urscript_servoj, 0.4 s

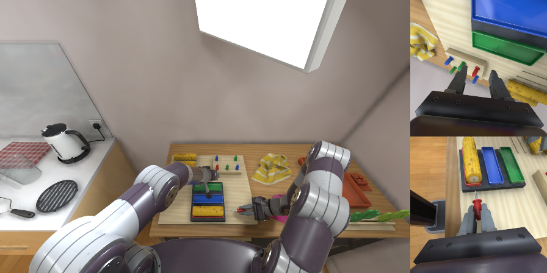R joints 34 56 18 120 -98 -43 144, 315 -179 69, 15 70 -69, 98 0 21, 15. L joints -26 0 93 52 116 4 -89, 474 -34 125, 49 -32 -81, 10 94 -32, 50. Torso joints 832. Base. Camera 24 0 852, 72 1 -69, 1 -100 0
servoj([0.5878, 0.9756, 0.3056, 2.0980, -1.7060, -0.7430, 2.5089]) # right
rq_move(213) # right
servoj([-0.4594, 0.0002, 1.6299, 0.9152, 2.0172, 0.0785, -1.5520]) # left
rq_move(118) # left
set_torso([0.832])
set_base([0.000, 0.000, 0.0000])

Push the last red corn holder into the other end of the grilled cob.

servoj([0.5884, 0.9905, 0.2859, 2.1074, -1.7027, -0.7427, 2.5031]) # right
rq_move(255) # right
servoj([-0.3982, 0.2510, 1.5081, 0.7350, 2.0186, 0.1784, -2.0308]) # left
rq_move(151) # left
set_torso([0.833])
set_base([0.000, 0.000, -0.0002])
